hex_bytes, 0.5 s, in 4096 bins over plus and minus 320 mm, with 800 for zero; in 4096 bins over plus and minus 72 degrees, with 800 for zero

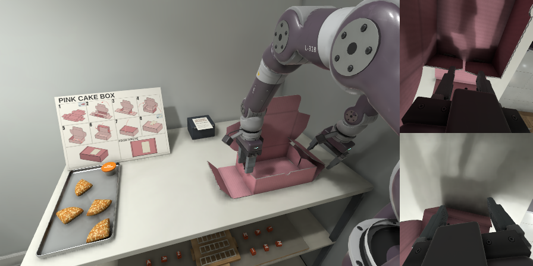R 465 487 606, -8 95 29, 46 30 -84, 84. L 161 478 549, 0 100 -1, 26 -1 -97, 46. Base. Camera 1418, 0 53 85, 100 1 0

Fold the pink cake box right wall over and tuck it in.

69D74B824932817581384800800800800800800838800800800
